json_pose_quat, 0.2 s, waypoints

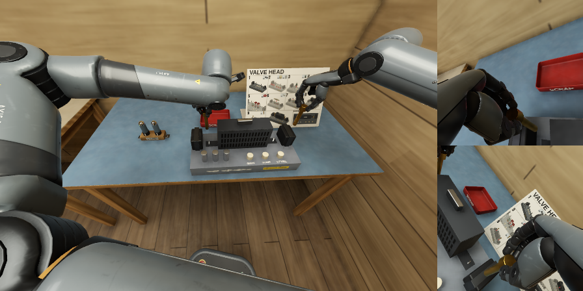R 621 -202 1063, 1 0 -100, 78 63 1, 16, tips 16 32 123, 25 64 124, 6 65 124, -14 42 56. L 584 155 1015, 1 0 -100, -68 -74 0, 16, tips 17 -31 123, 25 -65 125, 6 -61 123, -14 -43 56. Camera 126 15 1357, 65 12 -75, 19 -98 0
{"right": {"position": [0.621, -0.202, 1.063], "rotation": [0.005, 0.429, 0.903, 0.002], "gripper": 0.016, "thumb": [0.016, 0.032, 0.123], "index": [0.025, 0.064, 0.124], "middle": [0.006, 0.065, 0.124], "ring": [-0.014, 0.042, 0.056]}, "left": {"position": [0.584, 0.155, 1.015], "rotation": [0.001, -0.932, 0.363, -0.003], "gripper": 0.016, "thumb": [0.017, -0.031, 0.123], "index": [0.025, -0.065, 0.125], "middle": [0.006, -0.061, 0.123], "ring": [-0.014, -0.043, 0.056]}}

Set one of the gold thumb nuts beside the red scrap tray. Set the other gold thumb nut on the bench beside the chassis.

{"right": {"position": [0.616, -0.235, 1.051], "rotation": [0.002, 0.499, 0.867, -0.001], "gripper": 0.001, "thumb": [0.018, 0.050, 0.117], "index": [0.024, 0.055, 0.122], "middle": [0.006, 0.056, 0.121], "ring": [-0.013, 0.041, 0.058]}, "left": {"position": [0.598, 0.163, 1.026], "rotation": [0.001, -0.899, 0.439, -0.003], "gripper": 0.001, "thumb": [0.019, -0.043, 0.120], "index": [0.024, -0.057, 0.123], "middle": [0.006, -0.057, 0.122], "ring": [-0.013, -0.043, 0.056]}}
